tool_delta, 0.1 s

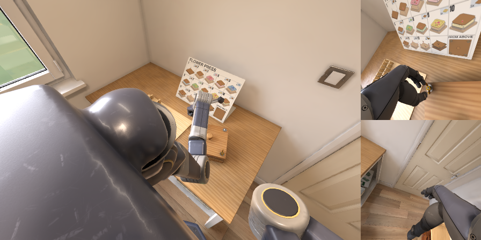R 465 453 -89, 0 100 0, 85 0 53, 96, tips 15 -12 123, 21 106 124, 4 106 125, -13 107 122, -28 104 102. L 99 676 566, 5 98 -19, 22 -20 -95, 16, tips 15 -32 125, 24 -62 125, 6 -63 125, -10 -41 66, -21 -39 60. Base. Head 58 50. Camera 1587, 0 77 64, 100 0 0

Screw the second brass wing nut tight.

R500500500500500500500 L501502501500509449499t500499500i500501500m500500500r500500500l500500500 B500500500
